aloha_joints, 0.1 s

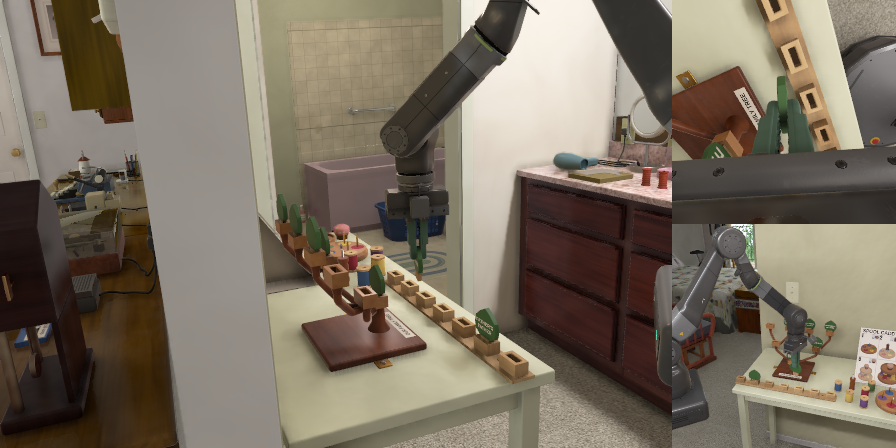R joints -2 46 88 0 46 -118, 561 -50 127, 0 0 -100, -87 -49 0, 7. Torso joints 430. Base. Camera 220 863 448, 47 -84 -26, -88 -47 -7
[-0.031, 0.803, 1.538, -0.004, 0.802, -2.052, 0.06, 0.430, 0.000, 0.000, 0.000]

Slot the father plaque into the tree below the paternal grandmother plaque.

[-0.089, 0.766, 1.537, -0.001, 0.840, -1.619, 0.00, 0.430, 0.000, 0.000, 0.000]
